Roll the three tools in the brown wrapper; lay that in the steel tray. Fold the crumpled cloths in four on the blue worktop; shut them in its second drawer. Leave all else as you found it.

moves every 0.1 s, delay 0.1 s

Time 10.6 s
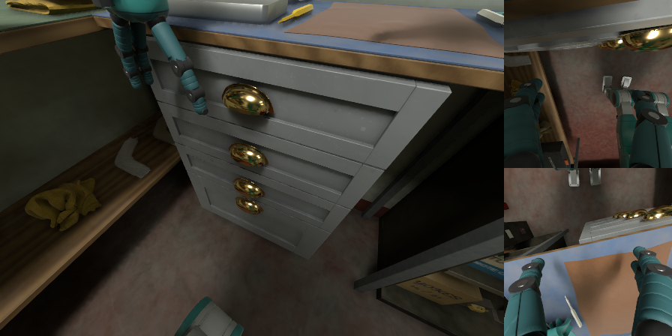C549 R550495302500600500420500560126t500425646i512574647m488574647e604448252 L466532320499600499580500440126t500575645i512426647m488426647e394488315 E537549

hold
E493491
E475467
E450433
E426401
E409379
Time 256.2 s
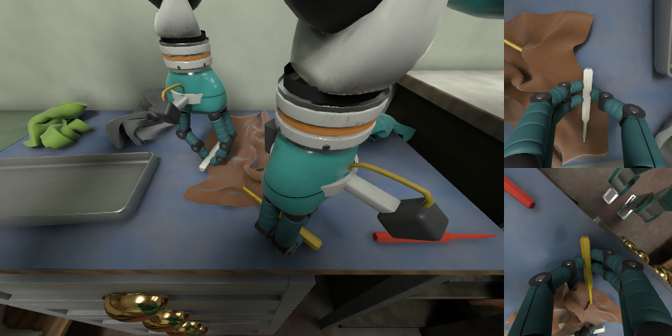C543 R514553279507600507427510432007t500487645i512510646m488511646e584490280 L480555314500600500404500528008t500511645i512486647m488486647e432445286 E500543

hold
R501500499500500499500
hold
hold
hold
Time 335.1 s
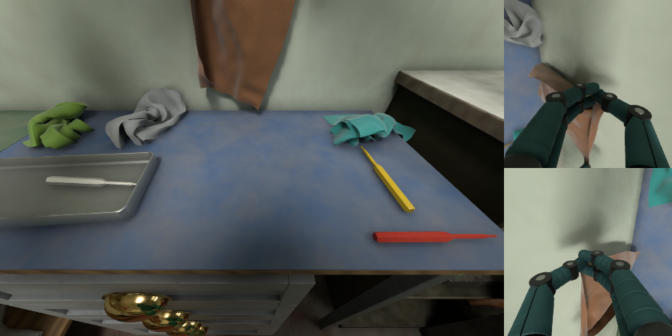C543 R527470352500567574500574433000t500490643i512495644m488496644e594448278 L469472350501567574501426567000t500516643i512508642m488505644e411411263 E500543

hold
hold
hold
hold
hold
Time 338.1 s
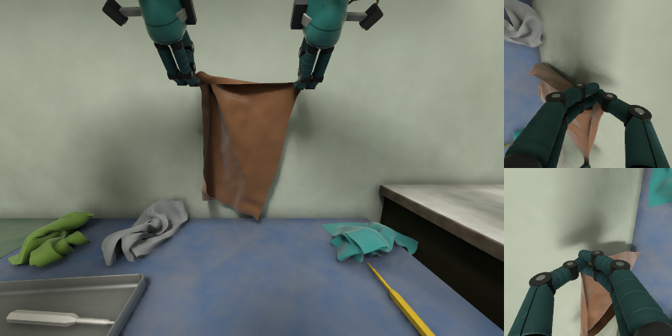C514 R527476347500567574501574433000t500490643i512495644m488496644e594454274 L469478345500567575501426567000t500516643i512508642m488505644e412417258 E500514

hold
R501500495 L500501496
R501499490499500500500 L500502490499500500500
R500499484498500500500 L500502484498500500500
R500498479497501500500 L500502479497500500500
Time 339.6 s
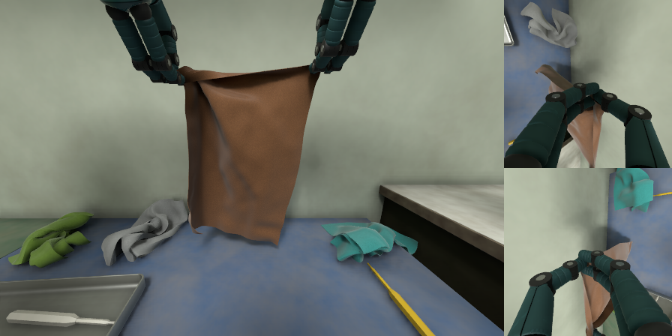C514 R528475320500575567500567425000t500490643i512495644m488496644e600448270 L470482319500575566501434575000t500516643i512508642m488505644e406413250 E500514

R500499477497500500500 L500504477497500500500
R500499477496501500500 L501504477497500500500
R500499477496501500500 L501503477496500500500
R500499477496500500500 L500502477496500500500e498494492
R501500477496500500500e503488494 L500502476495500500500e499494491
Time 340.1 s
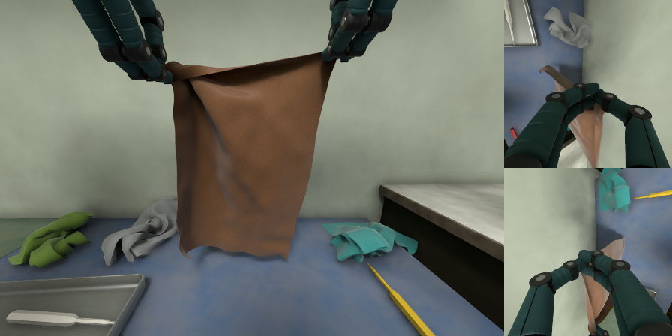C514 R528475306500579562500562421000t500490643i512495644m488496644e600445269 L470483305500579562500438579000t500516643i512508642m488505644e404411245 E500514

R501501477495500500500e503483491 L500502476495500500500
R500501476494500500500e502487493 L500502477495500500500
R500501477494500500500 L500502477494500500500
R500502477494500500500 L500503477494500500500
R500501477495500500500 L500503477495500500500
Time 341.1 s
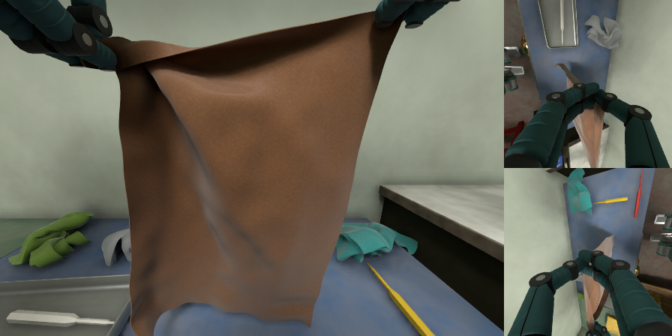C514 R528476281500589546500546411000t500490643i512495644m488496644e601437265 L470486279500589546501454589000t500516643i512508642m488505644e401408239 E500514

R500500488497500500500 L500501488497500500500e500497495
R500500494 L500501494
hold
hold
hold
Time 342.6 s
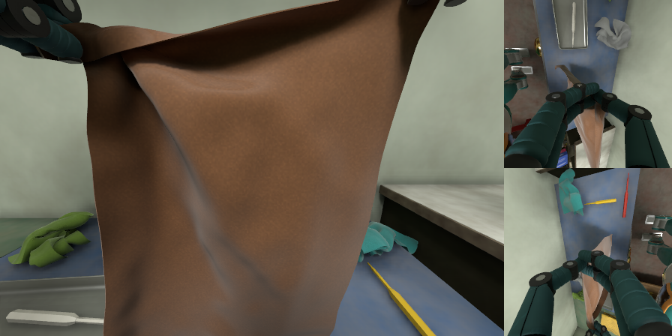C514 R528476276500590543501543410000t500490643i512495644m488496644e600437265 L470486274500590543501457590000t500516643i512508642m488505644e401407238 E500514

hold
R500500496497501500500 L500500496497500500500
R500500491494500500500 L500500492495500500500
R500499486491500500500 L500500487492500500500
R500499481489500500500 L500500483489500500500
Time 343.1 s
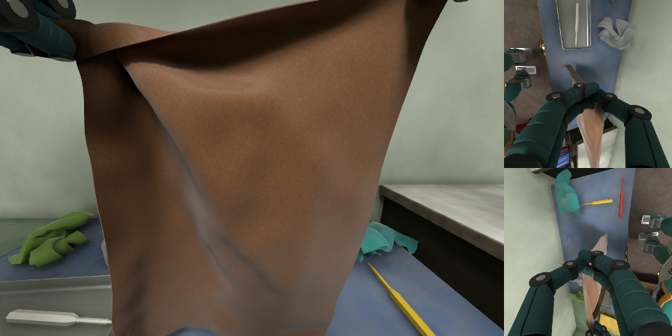C514 R528476274500593537501537407000t500490643i512495644m488496644e600436265 L470486272500592538501462592000t500516643i512508642m488505644e400407237 E500514

R500499479488500500500e500497498 L499500481488500500500
R500500480487500500500 L499500481488500500500
R500502482487500500500 L500501482488500500500
R501505485487500500500 L500503484488500500500
R501507491491500500500 L500505489491500500500
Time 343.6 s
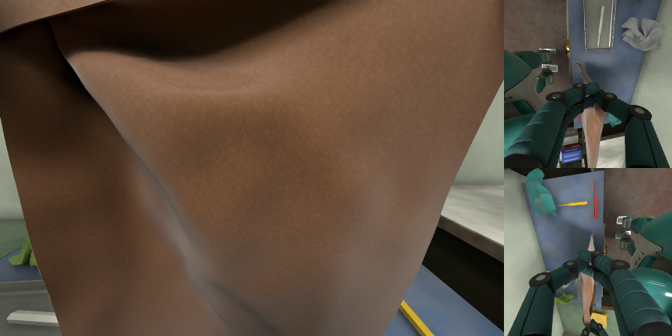C515 R525482264500598518501518402000t500490643i512495644m488496644e597441266 L468491263500598519501481598000t500516643i512508642m488505644e397413238 E500514

R500511497496500500500 L500508494493499500500
R500514504 L499512500
R500516511 L499515506e505502507
R500516515 L500515511
R501515516501500500500 L500514513501500500500
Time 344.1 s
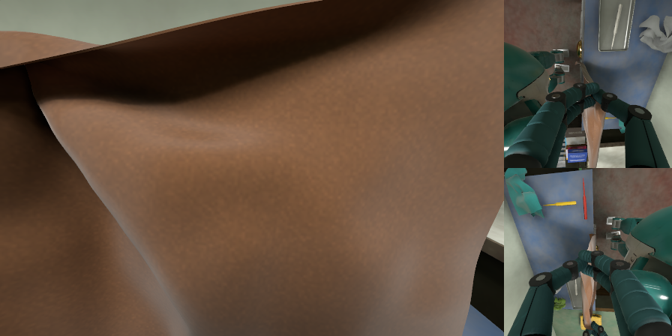C514 R528483263500600509501509400000t500490643i512495644m488496644e600441267 L470491260500600509500491600000t500516643i512508642m488505644e400410241 E500514

R501514517 L500515515
R500513518501500500500 L500514516502500500500
R500513518501500500500 L499513516
R500514517502500500500 L499513515
R500514517 L500513515501500500500
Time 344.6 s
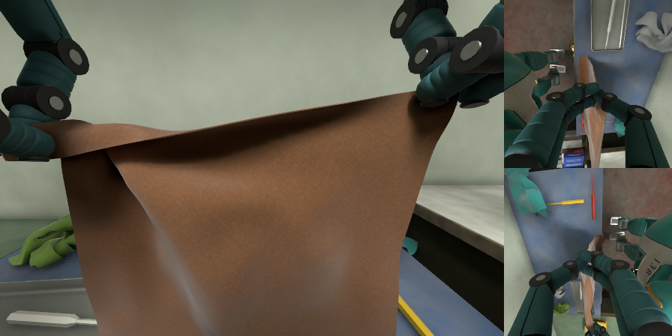C515 R525497274500599511501511401000t500490643i512495644m488496644e598454270 L467505269500599511500489599000t500516643i512508642m488505644e400419249 E500514

R500513517 L500513515e506504509
R500513517501500500500e502507502 L500513516502500500500e506503508
R500514518502500500500 L500513516
R501513518 L499513515502500500500
R500514517501500500500 L499514516
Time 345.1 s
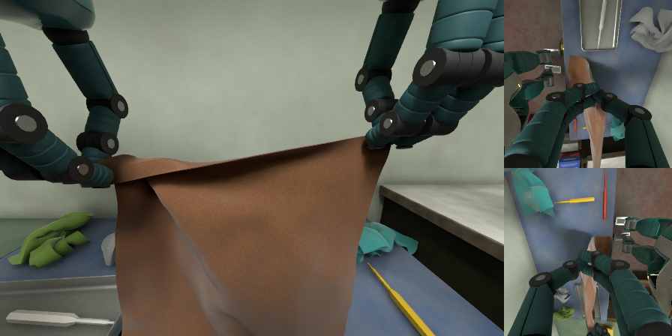C514 R528498282500599513501513401000t500490643i512495644m488496644e601452270 L470506276500599513500487599000t500516643i512508642m488505644e405416252 E500514

R500514517502501500500 L500513516
R501514517 L500513515501500500500
R501514517502500500500 L500514515502500500500
R500514516 L499514515
R500515516 L499513516502500500500e506506508
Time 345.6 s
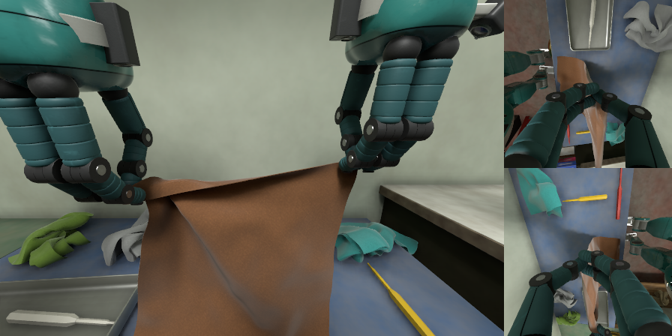C514 R528507292500599515500515401000t500490643i512495644m488496644e601459272 L470514286500599515500485599000t500516643i512508642m488505644e407421259 E500514

R500515516502500500500 L500513516e507505508
R500515517 L500513515
R500515517 L500514515501500500500
R500514517502500501500 L499514515502500500500
R500515516 L499513515502500500500
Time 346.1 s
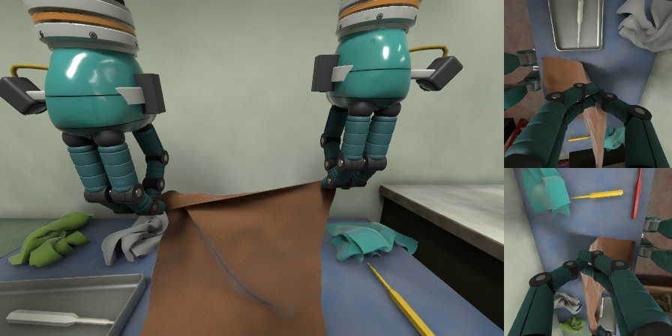C514 R528515301500599517500517401000t500490643i512495644m488496644e600464273 L470522294500599517501483599000t500516643i512508642m488505644e410425263 E500514

R500515516502500500500 L500513515
R501514516 L500514516502500500500
R501514516501500500500 L499514516
R500515516502500500500 L500513515
R500515517 L500513515502500500500e507507507
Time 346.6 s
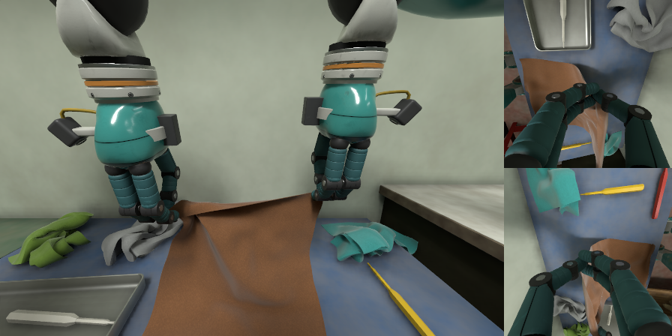C514 R528523310500598519500519402000t500490643i512495644m488496644e598468274 L470529302500598519501481598000t500516643i512508642m488505644e412431268 E500514

R500515517 L500513515
R500514516502500500500 L500514515
R500515516 L499514515501499500500
R500514517502500500500 L499513515502500500500
R501514516 L500513515502500500500
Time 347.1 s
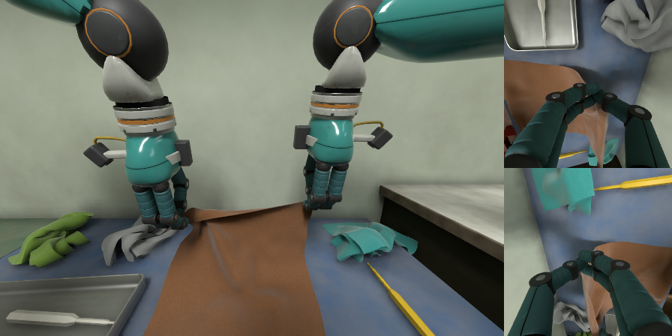C514 R528531319500598522501522402000t500490643i512495644m488496644e595473276 L470537311500598522500478598000t500516643i512508642m488505644e415436272 E500514

R501515516502500501500 L500514516
R501515517 L500514516502500500500
R500514517502500500500 L500512516
R500513517 L499511516502500500500
R500513518502500500500 L499511517e507509505
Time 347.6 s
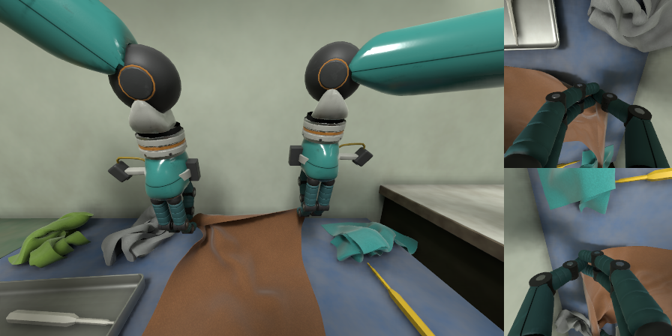C514 R528538327500597524501524403000t500490643i512495644m488496644e593477277 L470543318500597524501476597000t500516643i512508642m488505644e418441275 E500514

R500513518 L499511517502500500500
R500513518502500500500 L500510517
R500514517502500500500 L499511517502500500500
R500513518502501500500 L500510518
R500513518502500500500 L500510518502500500500
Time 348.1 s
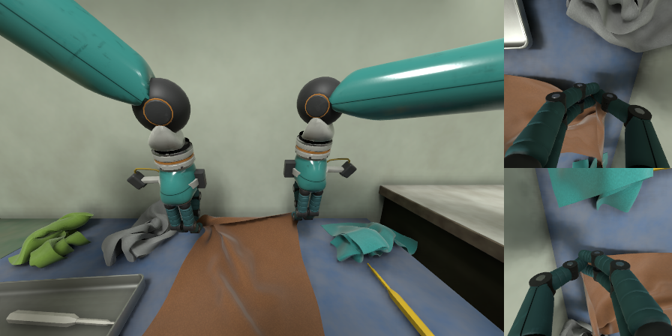C514 R527546338500596527501527404000t500490643i512495644m488496644e586482278 L470550329500596527501473596000t500516643i512508642m488505644e421449278 E500514

R501513518502500500500 L500510518
R501513517502500500500 L500510517502500500500
R500513518502500500500 L500510517
R500512517502500500500 L499510517502500500500
R500510514 L499508514
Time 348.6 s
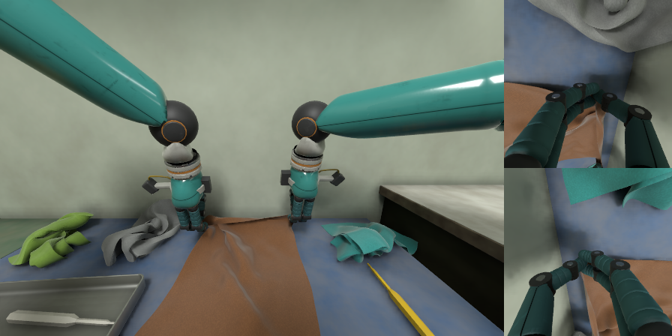C514 R528553348500595530501530405000t500490643i512495644m488496644e580486280 L470555338500596530501470596000t500516643i512508642m488505644e425457281 E500514

R500507509 L500505509e506504503
R500503504501500500500 L500503504501500500500
hold
hold
hold
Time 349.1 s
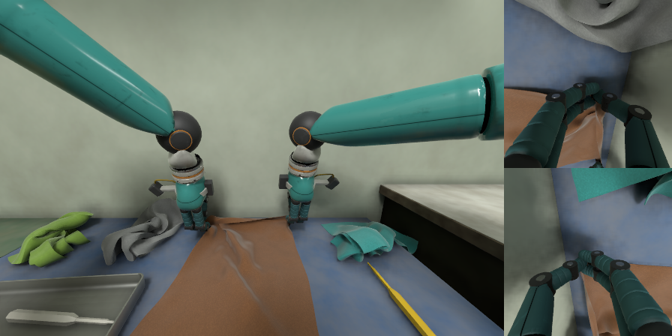C514 R527555351500595531501531405000t500490643i512495644m488496644e579487280 L470557342500595531501469595000t500516643i512508642m488505644e426457281 E500514

hold
hold
hold
E500511
E500536
E500568
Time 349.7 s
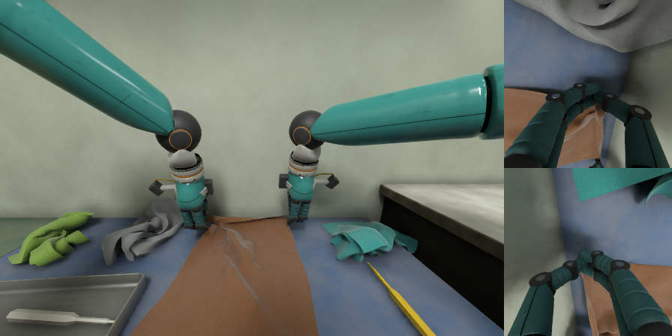C514 R527555351500595531501531405000t500490643i512495644m488496644e579487280 L470557342500595531501469595000t500516643i512508642m488505644e426457281 E500516

E500592
E500596
E500578
hold
hold
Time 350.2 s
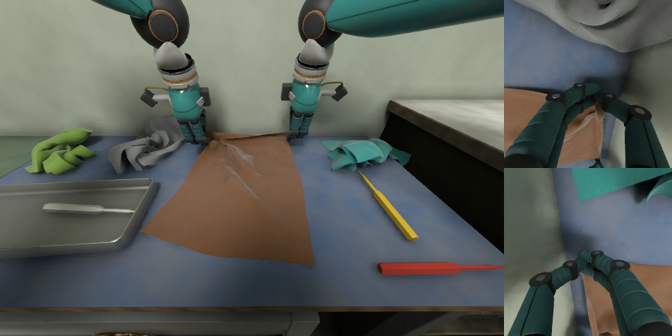C536 R525550356500595531501531405000t500490643i512495644m488496644e576482285 L468552346500595531501469595000t500516643i512508642m488505644e424452286 E500539

hold
hold
hold
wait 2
R501502501 L499501501
R501504501 L499503501
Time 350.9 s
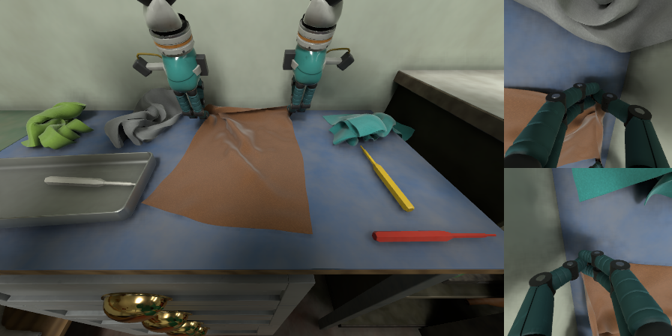C543 R527549356500595531500531405000t500490643i512495644m488496644e578481284 L470551346500595531501469595000t500516643i512508642m488505644e425451286 E500543

R501505500e499499500 L499504501
R502504500 L499504501
R502502501 L499502501
L499502500
hold
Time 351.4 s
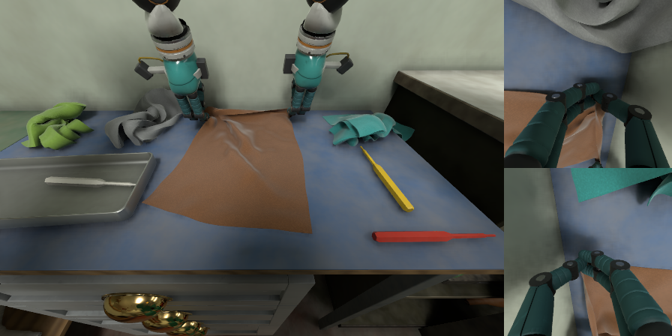C543 R527551356500595531501531405000t500490643i512495644m488496644e578481284 L470553347500595531501469595000t500516643i512508642m488505644e426453286 E500543

hold
Rt500511495i500493495m500493496 Lt500486494i500503498m500507495
Rt500502499i500506500m500506500 Lt500494498i500491502m500494500
Rt500492502i500521502m500520503 Lt500503501i500477504m500479502
Rt500487503m500523503 Lt500507502i500474504m500476503
Rt500487503i500519502m500521502 Lt500509503i500479503m500479502
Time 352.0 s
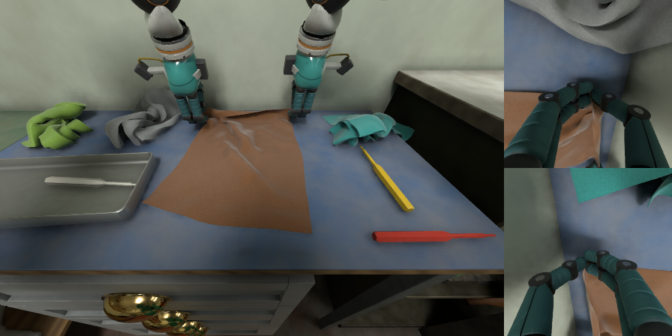C543 R528551356500595531500531405003t500487643i512506645m488508645e578481284 L469553347500595531501469595005t500515643i512494645m488493645e426453286 E500543

R499500499t500493502m500510501 Lt500505502i500489501m500489501
Rt500498500 Li500496500m500496500
Li500499500
hold
Rm500499500
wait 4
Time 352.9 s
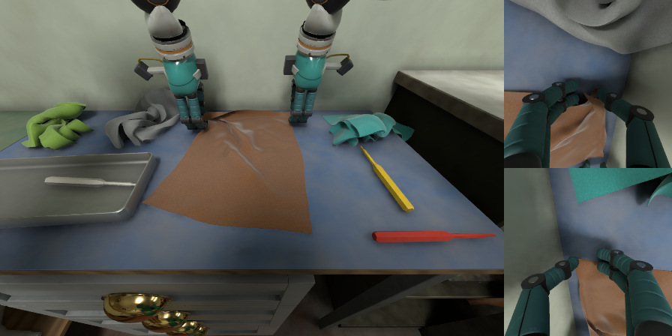C543 R528551356500595531500531405026t500478645i512521647m488521647e578481284 L469553347500595531501469595026t500522646i512479646m488479646e426453286 E500543

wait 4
R500494499499500500500 L500497500t500504499i500496500m500496500
R501488498498500500500 L499492500499500500500
R502480497497500500500 L499486500498499500500t500503500
R503477495495501500500 L498484499497499500500
R504479492495504501500 L498484497496500500500
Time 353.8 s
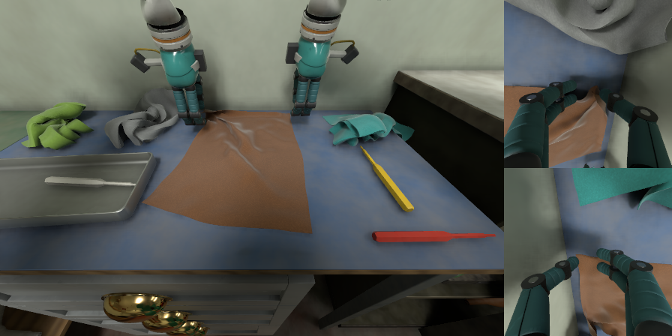C543 R528544354500596527500527404026t500478645i512521647m488521647e579477285 L469548346500596529500471596034t500526646i512475647m488475646e424450285 E500543

R505486489497508501500 L499485495496501500500
R507493487498511501500 L499488493497501500500
R508496485498514502500 L499490491497500500500
R509499484498515502500 L499493489497501500500
R510500484498515502500 L499494487
